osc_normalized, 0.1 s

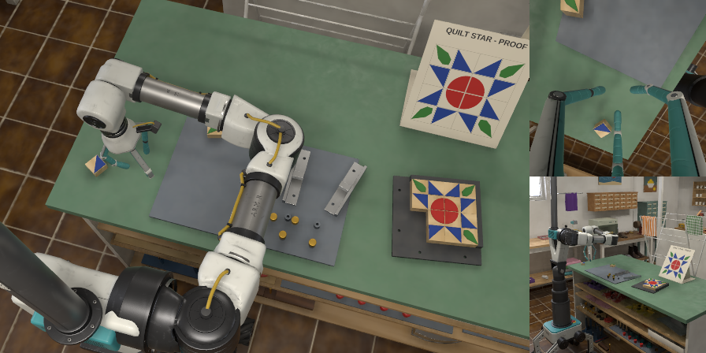R 414 115 86, 6 -5 -100, -99 10 -6, 55, tips 0 -34 200, 30 17 199, -29 17 199. Base. Camera -82 -333 1333, 39 10 -91, 25 -97 0

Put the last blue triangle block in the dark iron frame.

[-0.005, 0.144, 0.000, 0.008, 0.018, 0.022, 0.37, 0.000, 0.000, 0.000, 0.000, 0.000, 0.000, 0.000, 0.000, 0.000, 0.000, 0.000, 0.000]
